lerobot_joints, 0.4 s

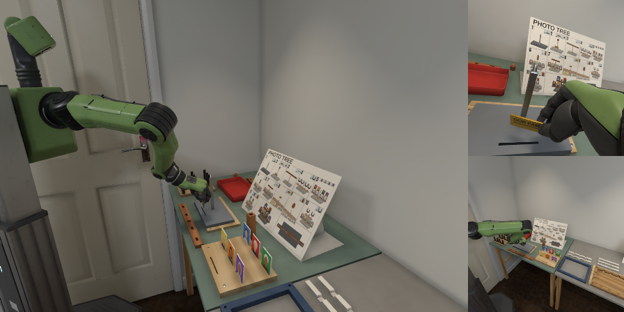R joints -53 88 125 -70 151, 346 -463 98, 33 -1 -94, 36 -92 14, 0, tips 15 40 124, 24 52 126, 6 54 125, -10 38 59. Torso joints 727. Base. Camera -453 -1003 558, 86 42 -28, 43 -90 -3
{"j1.pos": -53.4, "j2.pos": 88.5, "j3.pos": 125.1, "j4.pos": -69.6, "j5.pos": 150.7, "grip.pos": 0, "thumb_x.pos": 14.8, "thumb_y.pos": 39.8, "thumb_z.pos": 123.9, "index_x.pos": 23.8, "index_y.pos": 52.1, "index_z.pos": 125.7, "middle_x.pos": 5.5, "middle_y.pos": 53.9, "middle_z.pos": 124.8, "ring_x.pos": -9.8, "ring_y.pos": 38.1, "ring_z.pos": 59.2, "t1.pos": 727.1, "forward.pos": 0.0, "left.pos": 0.0, "turn_left.pos": 0.0}

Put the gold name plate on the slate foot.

{"j1.pos": -53.2, "j2.pos": 88.0, "j3.pos": 123.9, "j4.pos": -66.4, "j5.pos": 147.5, "grip.pos": 0, "thumb_x.pos": 17.0, "thumb_y.pos": 54.9, "thumb_z.pos": 118.3, "index_x.pos": 21.9, "index_y.pos": 44.4, "index_z.pos": 122.8, "middle_x.pos": 5.3, "middle_y.pos": 47.9, "middle_z.pos": 122.1, "ring_x.pos": -9.8, "ring_y.pos": 38.4, "ring_z.pos": 59.8, "t1.pos": 729.3, "forward.pos": 0.0, "left.pos": 0.0, "turn_left.pos": 0.0}
